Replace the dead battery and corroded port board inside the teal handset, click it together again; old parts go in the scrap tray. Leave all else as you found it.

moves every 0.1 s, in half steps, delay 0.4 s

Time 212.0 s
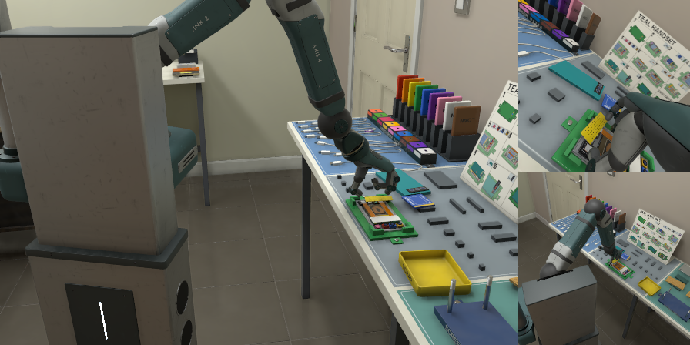C523 R566635528499599512600500509038t515510614i515583616m506543574e501504506

R509500505508508497500
R504500501506506497500
R502500500
hold
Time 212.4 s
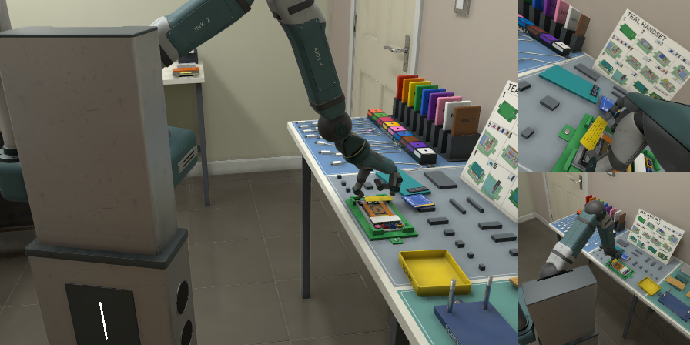C523 R568636529503598519600497501041t516508618i515586619m506543574e502505506

hold
R500510500
R500520500
R500520500
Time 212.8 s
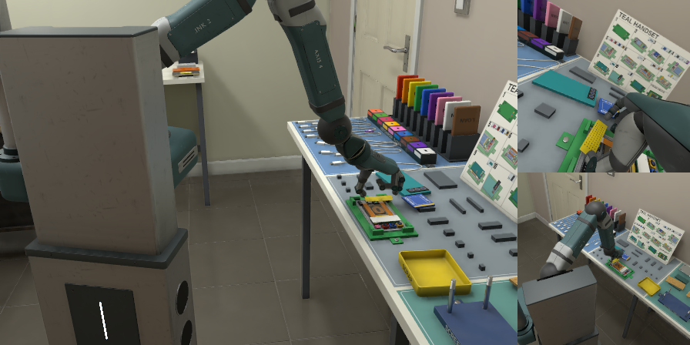C523 R569635529506597523600495496042t515508618i515586619m506543574e503506506

R500514500
R500514500
R500516500t500502497i500496494
Rt500504498i500498500
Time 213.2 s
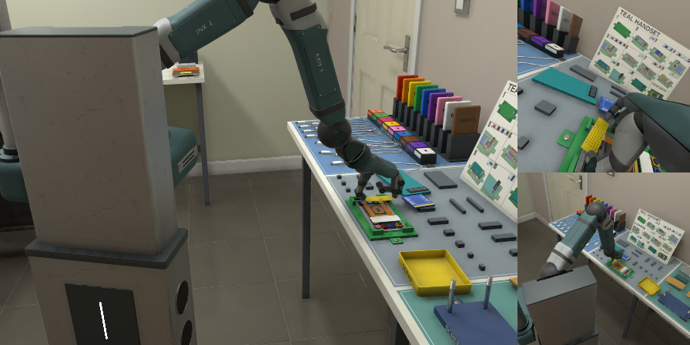C523 R570638529506597523600495497042t516508618i515586619m506543574e504508506

R502514500t500509499i500492499m500500498
Rt499514498i501487498m500500497
Rt499509499i501491498m500500497
R500506498t499510498i501491498m500500497
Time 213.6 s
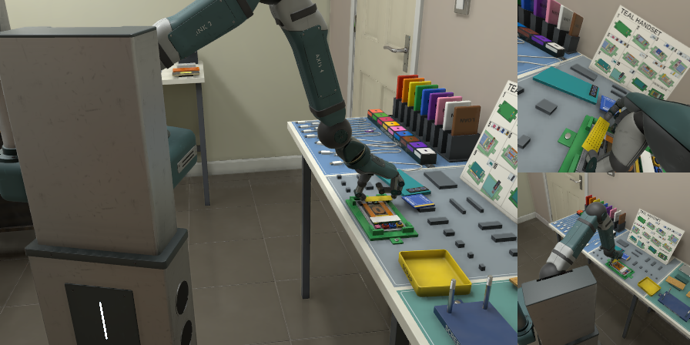C523 R569638530505597523600496497039t516509616i515583616m506543574e504508506

R502502498i501493499m500500497
R502494500t500509498i500495499m500500497
R500484500t500504498i500499499m500500497
R500476500t500500499i500501499m500500497
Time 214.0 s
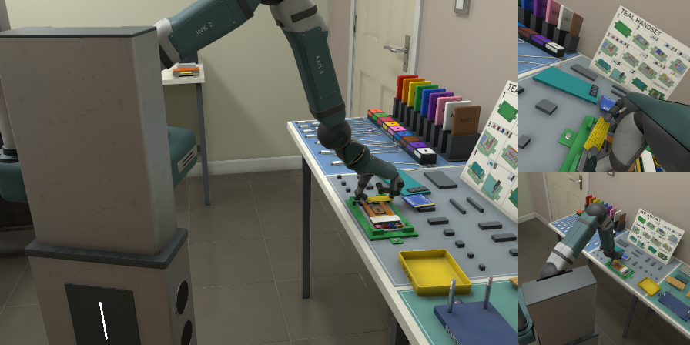C523 R569639530506597523600495497033t516513614i516577615m506543571e504509506

R500474500t500498499i500503499m500500497
R500482500t500490499i499510499m500500506
Rm500500506
Rm500500506
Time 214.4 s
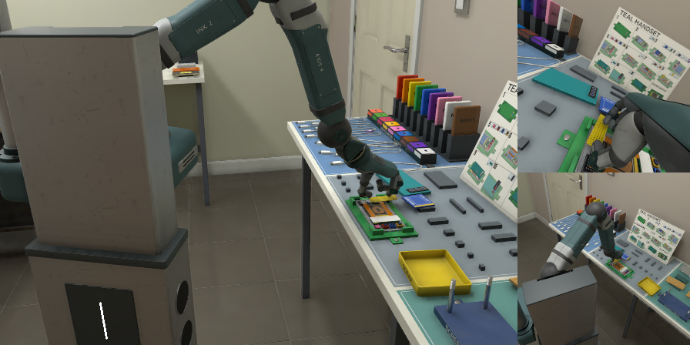C523 R570637529506597523600495497020t515523612i516571614m506544568e504508506

Rm500500503
Rt499497502i500503503m500500502
R502502502498498502500
R507504503496496503500t500499502i500502503
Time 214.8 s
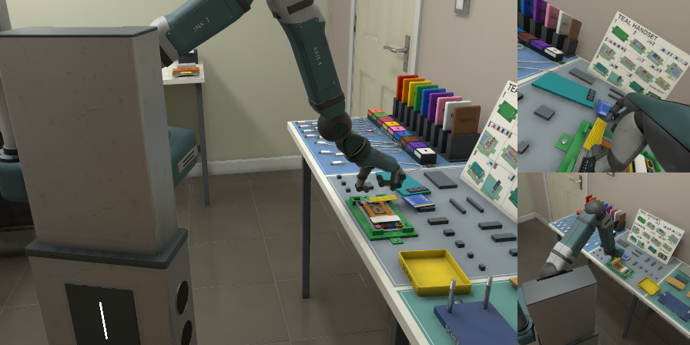C523 R569634529506597523600495497033t515514611i515580613m506543572e502505506

R509504503494494503500t501499502
R507506503494494503500
R509506503494494503500t500499501
R509506503494494503500
R507504503494494503500
